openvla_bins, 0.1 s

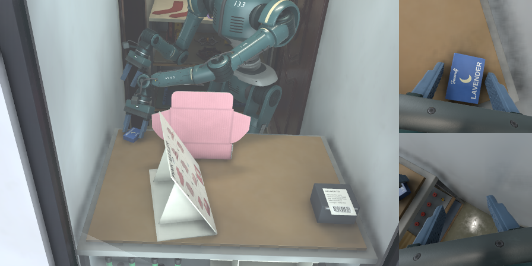R -307 -225 1756, -47 87 15, -65 -45 60, 67. L -264 -2 1622, -28 95 13, -88 -30 37, 68. Base. Camera 1769, 4 -82 -57

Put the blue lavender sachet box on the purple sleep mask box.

128 128 128 128 128 128 155 128 129 128 128 128 128 150 128 128 128
